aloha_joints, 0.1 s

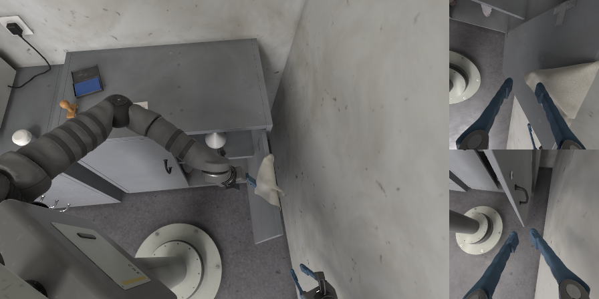R joints 64 76 -128 88 -19 23 53, 353 -450 643, 27 47 -84, 87 -50 0, 27. L joints 67 13 -100 96 -152 70 -64, 485 -104 761, 28 -32 -91, 60 -68 42, 53. Camera 240 -189 1707, 31 23 -92, 58 -81 0
[1.166, 0.235, -1.742, 1.678, -2.645, 1.217, -1.121, 0.43, 1.124, 1.323, -2.227, 1.539, -0.337, 0.410, 0.929, 0.22]

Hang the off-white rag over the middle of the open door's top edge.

[1.245, 0.319, -1.735, 1.867, -2.643, 1.309, -1.085, 0.56, 1.125, 1.323, -2.228, 1.539, -0.337, 0.409, 0.930, 0.22]
